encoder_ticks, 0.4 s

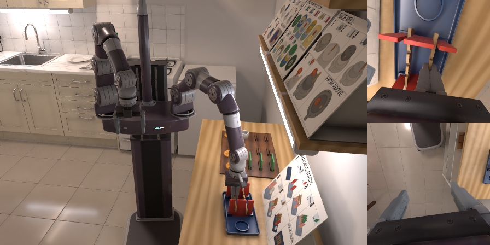R joints -28 7 5 114 0 54 28, 348 -38 389, 0 0 -100, 0 100 0, 94. L joints 33 46 37 76 0 21 142, 404 412 69, 0 0 -100, -8 -100 0, 5. Torso joints 832. Base. Camera 1459 144 998, -89 3 -46, 4 100 0
1733,2124,2099,3349,2048,2668,2363,94,2424,2568,2466,2912,2048,2289,3668,5,832,0,0,2048

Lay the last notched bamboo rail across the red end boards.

1733,2124,2099,3349,2048,2668,2363,94,2423,2586,2468,2901,2048,2280,3668,0,832,0,0,2048
